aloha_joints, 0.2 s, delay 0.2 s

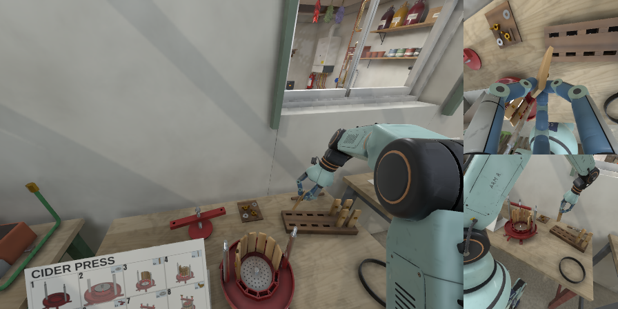R joints 29 21 83 23 70 101, 484 -182 225, 11 27 -96, -73 -63 -26, 5, tips 0 -14 147, 6 6 144, -6 6 144. Torso joints 199. Base. Camera 66 193 693, 85 -16 -50, -18 -98 0
[0.507, 0.364, 1.453, 0.402, 1.226, 1.759, 0.04, 0.000, -0.014, 0.147, 0.006, 0.006, 0.144, -0.006, 0.006, 0.144, 0.199, 0.000, 0.000, 0.000]

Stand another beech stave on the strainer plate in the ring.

[0.457, 0.138, 1.678, 0.391, 1.174, 1.019, 0.00, 0.000, 0.003, 0.137, -0.002, -0.009, 0.135, -0.001, -0.008, 0.137, 0.199, 0.000, 0.000, 0.000]
